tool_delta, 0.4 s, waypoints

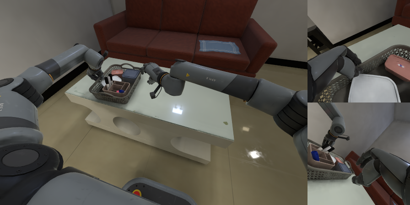R -39 376 529, -31 75 58, -45 -66 60, 39, tips 17 19 123, 26 75 124, 6 75 125, -15 75 121. L -359 480 665, 18 95 27, 94 -8 -34, 0, tips 17 -40 123, 24 -56 125, 6 -53 123, -13 -50 121. Camera 549, 0 74 67, 100 0 0

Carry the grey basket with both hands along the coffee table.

R517508550502490468499t500500500i500500500m500499500r500500500 L510519504497500512500t505468483i498523489m500509496r501505498
